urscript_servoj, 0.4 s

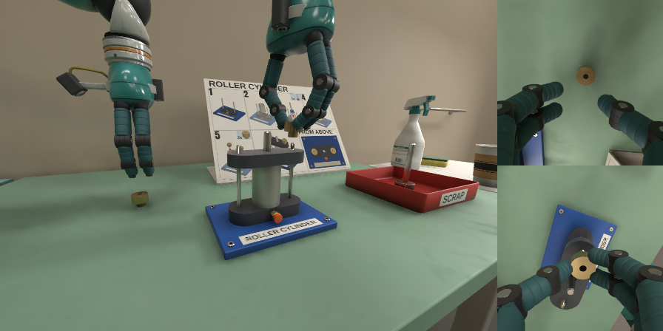R joints 117 50 -67 102 102 -99 -147, 462 -54 148, 1 0 -100, -69 -72 -1, 15, tips 0 -16 145, 12 16 146, -12 16 146. L joints 128 70 -100 108 -72 76 84, 483 187 77, -1 0 -100, 91 41 -1, 34, tips 0 26 145, 12 -24 147, -12 -25 146. Torso joints 409. Base. Head 1 13. Camera 193 2 140, 97 2 -22, 2 -100 0
servoj([2.0381, 0.8710, -1.1626, 1.7757, 1.7885, -1.7198, -2.5653]) # right
rq_move(225) # right
set_thumb([0.000, -0.016, 0.145]) # right
set_index([0.012, 0.016, 0.146]) # right
set_middle([-0.012, 0.016, 0.146]) # right
servoj([2.2304, 1.2192, -1.7531, 1.8885, -1.2648, 1.3182, 1.4742]) # left
rq_move(187) # left
set_thumb([0.000, 0.026, 0.145]) # left
set_index([0.012, -0.024, 0.147]) # left
set_middle([-0.012, -0.025, 0.146]) # left
set_torso([0.409])
set_base([0.000, 0.000, 0.0000])
set_head([0.0241, 0.2234])

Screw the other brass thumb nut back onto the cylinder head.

servoj([2.0366, 0.8739, -1.1603, 1.7762, 1.7908, -1.7190, -2.5677]) # right
rq_move(255) # right
set_thumb([0.000, 0.002, 0.137]) # right
set_index([0.012, 0.001, 0.140]) # right
set_middle([-0.012, 0.002, 0.140]) # right
servoj([2.1770, 1.2319, -1.7717, 1.8928, -1.3146, 1.2743, 1.4596]) # left
rq_move(186) # left
set_thumb([0.000, 0.027, 0.145]) # left
set_index([0.012, -0.025, 0.147]) # left
set_middle([-0.012, -0.025, 0.147]) # left
